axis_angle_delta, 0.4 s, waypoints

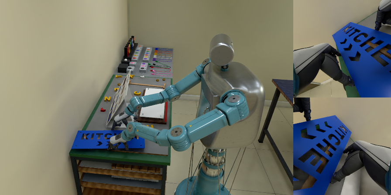R 630 -78 864, 0 1 -100, 100 -1 0, 65, tips 12 -8 124, 15 102 125, 6 44 75. L 633 102 863, 0 -18 -98, -100 -1 0, 66, tips 13 9 123, 14 -100 125, 7 -43 74. Base. Camera 497 1137 1820, -2 -86 -50, -100 2 2

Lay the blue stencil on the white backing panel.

right position: -2.8 0.4 -0.2; rotation: 0.80 -0.41 0.43 0.7; gripper: 6.7; thumb: 1.0 -0.1 0.0; index: 0.3 0.3 -0.1; middle: 0.0 0.0 0.0
left position: -2.9 -0.9 -0.3; rotation: -0.60 -0.13 -0.79 1.0; gripper: 6.3; thumb: 1.0 -0.5 0.1; index: 0.5 -0.2 0.0; middle: 0.0 -0.1 -0.1
